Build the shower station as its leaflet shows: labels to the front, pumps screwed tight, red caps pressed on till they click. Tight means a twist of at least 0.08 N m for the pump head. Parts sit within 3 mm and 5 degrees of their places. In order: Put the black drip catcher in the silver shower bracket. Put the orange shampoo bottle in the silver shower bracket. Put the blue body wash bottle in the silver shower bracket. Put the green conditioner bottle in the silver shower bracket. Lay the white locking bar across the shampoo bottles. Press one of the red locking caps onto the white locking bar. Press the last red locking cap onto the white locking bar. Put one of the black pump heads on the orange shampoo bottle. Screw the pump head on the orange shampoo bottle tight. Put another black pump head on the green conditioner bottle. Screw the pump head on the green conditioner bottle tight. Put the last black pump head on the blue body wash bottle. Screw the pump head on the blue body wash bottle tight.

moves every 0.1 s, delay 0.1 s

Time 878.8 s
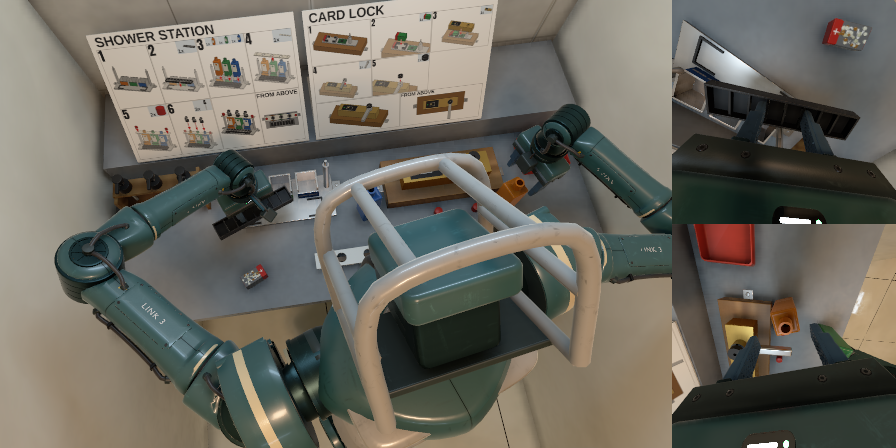C569 R605732369501600500545500411070e651681310 L454748355499600500412500453048e413661301

L526521515501520499500
L516519509501514499500
L510513506501509500500
L504507503
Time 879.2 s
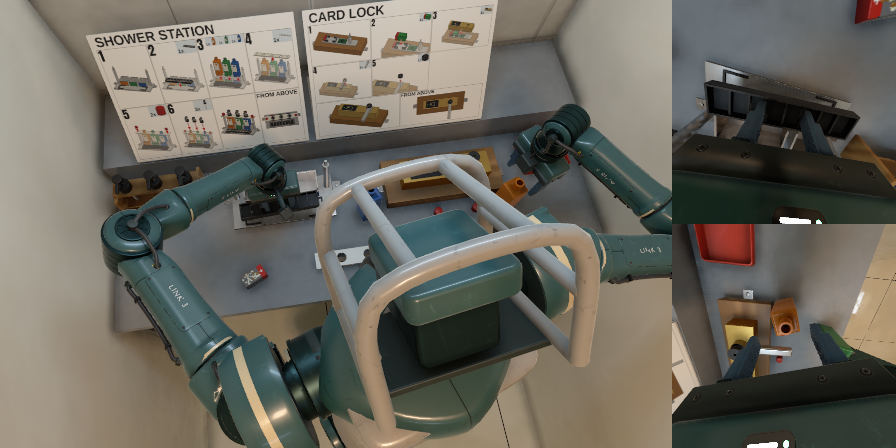C569 R605732369501600500545500411070e651682310 L466756362500600500402500482048e423668310

L501502501500501500500
hold
hold
hold
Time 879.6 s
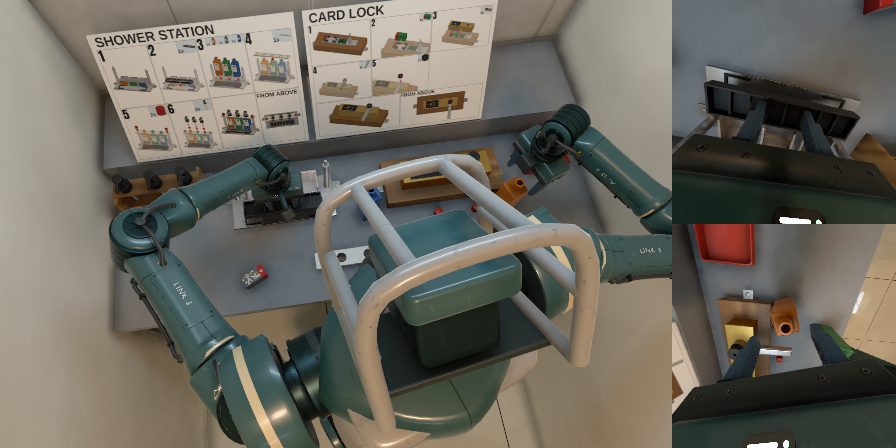C569 R605732369501600500545500411070e651682310 L467758363500600501401500486048e424669311

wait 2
L499506501
L498512503500499500500
L499515502
L500515501
